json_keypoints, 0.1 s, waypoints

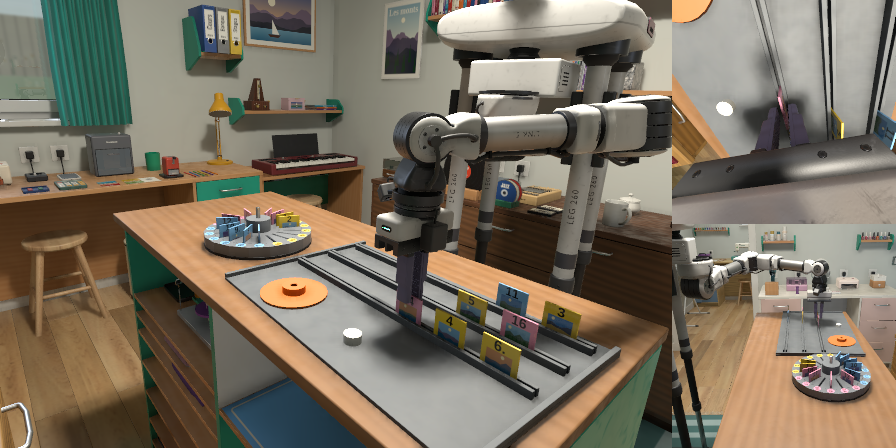R 769 70 60, 0 0 -100, -97 24 0, 14. Base. Camera 1288 346 336, -74 -60 -29, -63 77 2
{"arm": {"points": [768.2, 70.0, 180.4, 785.2, 66.0, 60.4, 752.4, 74.1, 60.3]}, "base": [0.0, 0.0, 0.000]}

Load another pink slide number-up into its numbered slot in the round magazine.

{"arm": {"points": [767.4, 69.3, 172.7, 784.6, 65.3, 52.8, 751.8, 73.6, 52.6]}, "base": [0.7, -0.1, 0.000]}
